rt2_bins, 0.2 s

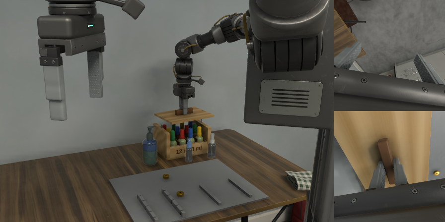R 415 -644 955, 0 1 -100, -69 72 1, 18. L 367 445 1301, 0 0 -100, 0 100 0, 110. Base. Camera 124 914 1441, 22 -93 -29, -97 -23 0

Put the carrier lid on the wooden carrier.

0 135 117 117 127 128 112 255 128 128 128 128 128 128 0 128 128 128
